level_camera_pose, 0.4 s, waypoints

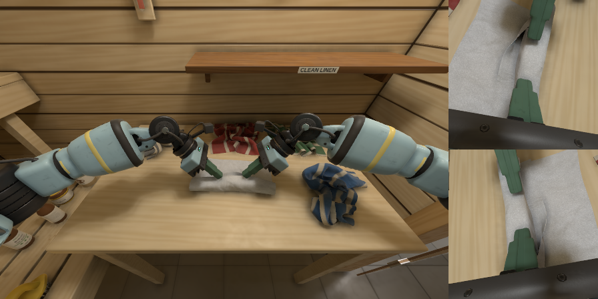R 71 370 299, -65 76 -10, 1 13 99, 0. L -20 376 300, 65 75 -10, 0 -13 -99, 0. Base. Head 0 42. Camera 1223, 0 67 74, 100 0 0
R518592325435576490501513599000 L495594325565575490500487401000 B500500500 E500500

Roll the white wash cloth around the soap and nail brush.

R518593325435576490501513599000 L495595325565575490500487401000 E499500
